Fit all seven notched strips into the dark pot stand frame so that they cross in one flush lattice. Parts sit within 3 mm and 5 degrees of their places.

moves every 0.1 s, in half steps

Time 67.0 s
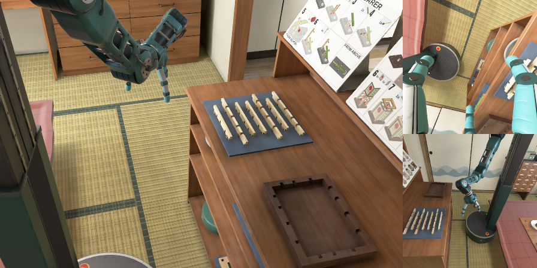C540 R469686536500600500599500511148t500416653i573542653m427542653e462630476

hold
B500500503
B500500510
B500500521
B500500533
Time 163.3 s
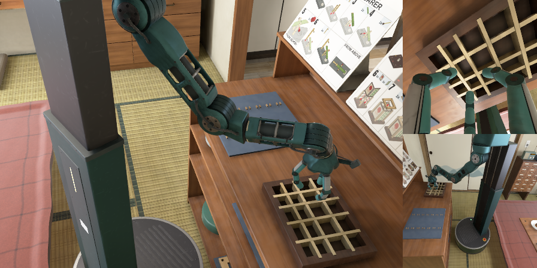C540 R594715454503600498428501430062t500460653i534519653m466519652e518663468

R444434515
R444434515
R454444511
R468460508
R484480504
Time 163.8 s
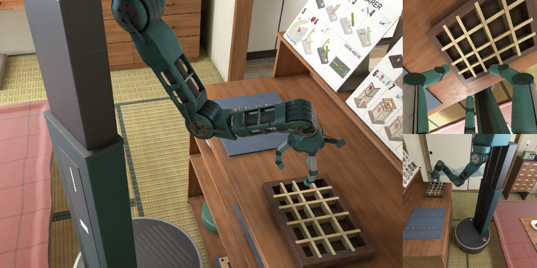C540 R582700458503600498428501430086t500448653i544525652m455526652e511668470

hold
hold
R500500500
hold
hold
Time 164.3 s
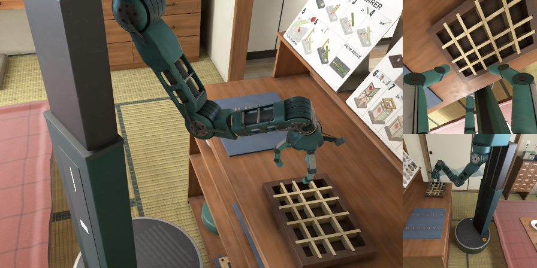C540 R581699458502600499428501430086t500448653i544525652m455526652e511668470

hold
hold
hold
hold
hold
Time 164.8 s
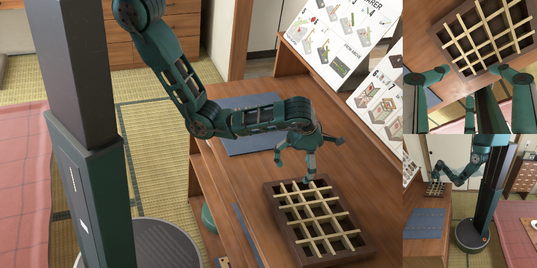C540 R581699458502600499428501430086t500448653i544525652m455526652e511668470

done
